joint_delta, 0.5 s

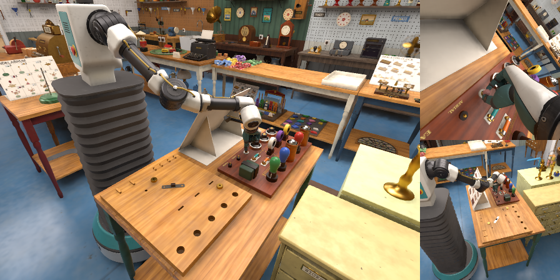R joints 16 48 55 76 -64 -64, 411 -568 35, -4 -4 -100, 87 49 -5, 5, tips 17 31 125, 16 58 126, 7 45 69, -10 42 62, -21 40 56. Torso joints 445. Base. Camera -309 -1099 597, 57 64 -51, 75 -66 1

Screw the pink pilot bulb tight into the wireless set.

R499500501500500501504t491498499i510502500m500500500l500500500 B500500500
